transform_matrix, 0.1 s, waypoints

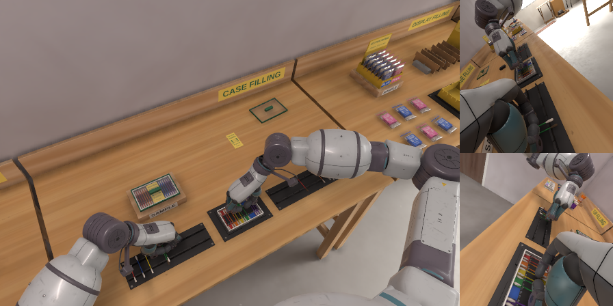R 625 -196 33, -2 0 -100, 12 99 -1, 0, tips 24 45 133, 27 72 135, 9 54 92. L 628 88 29, -1 0 -100, -5 100 0, 0, tips 24 -51 133, 28 -66 135, 9 -55 81. Base. Camera 200 160 1025, 51 -35 -79, -53 -85 3
right matrix: -0.992 0.121 -0.021 0.625 0.121 0.993 -0.003 -0.196 0.020 -0.005 -1.000 0.033; gripper: 0.000; thumb: 0.024 0.045 0.133; index: 0.027 0.072 0.135; middle: 0.009 0.054 0.092
left matrix: -0.999 -0.045 -0.015 0.628 -0.045 0.999 0.000 0.088 0.015 0.000 -1.000 0.029; gripper: 0.000; thumb: 0.024 -0.051 0.133; index: 0.028 -0.066 0.135; middle: 0.009 -0.055 0.081
base: 0.000 0.000 0.000

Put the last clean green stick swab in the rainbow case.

right matrix: -0.993 0.118 -0.023 0.621 0.118 0.993 -0.001 -0.264 0.023 -0.004 -1.000 0.036
left matrix: -0.999 -0.046 -0.017 0.628 -0.046 0.999 -0.004 0.026 0.017 -0.003 -1.000 0.033; gripper: 0.001; thumb: 0.024 -0.053 0.132; index: 0.029 -0.062 0.133; middle: 0.009 -0.055 0.083
